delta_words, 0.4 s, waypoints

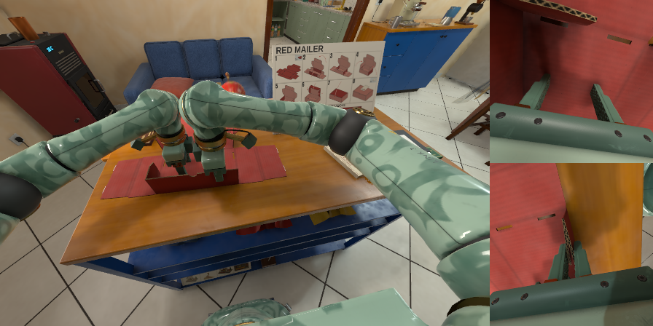R -72 366 279, 1 100 1, 13 1 -99, 11. L -188 404 335, 0 100 0, -15 0 99, 66. Base. Head -11 49. Camera 419, 0 75 66, 100 0 0

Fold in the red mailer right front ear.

R left 4 down 1 away 1 tipnear 1 tipleft 1 open 15 L right 1 down 15 tipnear 1 tipright 1 open 1 B500501500
